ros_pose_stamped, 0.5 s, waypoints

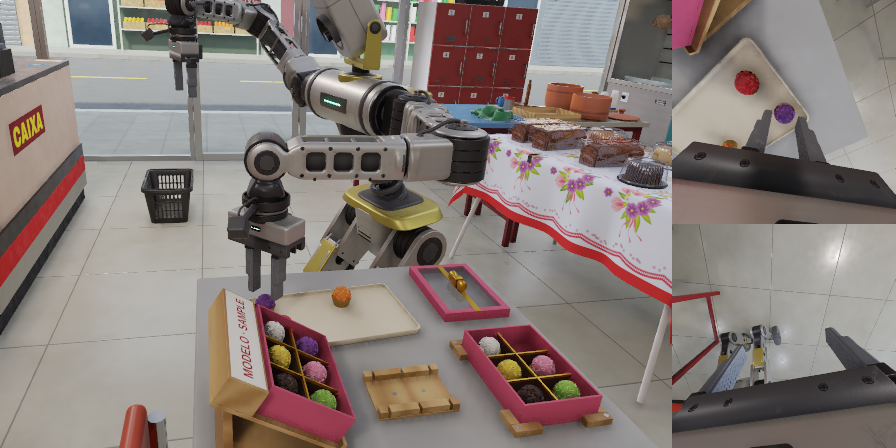R 352 -354 241, 0 0 -100, 0 -100 0, 110. L 454 395 51, 0 0 -100, 46 -89 0, 34. Camera 748 1056 455, -49 -78 -38, -86 51 6
right_pose: {position: {x: 0.3518, y: -0.3544, z: 0.2413}, orientation: {x: 1.000, y: -0.001, z: 0.000, w: 0.000}}
right_gripper: {position: 0.1100}
left_pose: {position: {x: 0.4536, y: 0.3946, z: 0.0513}, orientation: {x: 0.972, y: 0.236, z: 0.000, w: 0.002}}
left_gripper: {position: 0.0336}

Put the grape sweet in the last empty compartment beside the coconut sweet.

right_pose: {position: {x: 0.3518, y: -0.3543, z: 0.2413}, orientation: {x: 1.000, y: -0.001, z: 0.000, w: 0.000}}
left_pose: {position: {x: 0.4539, y: 0.3945, z: 0.0372}, orientation: {x: 0.972, y: 0.236, z: 0.001, w: 0.002}}
left_gripper: {position: 0.0327}
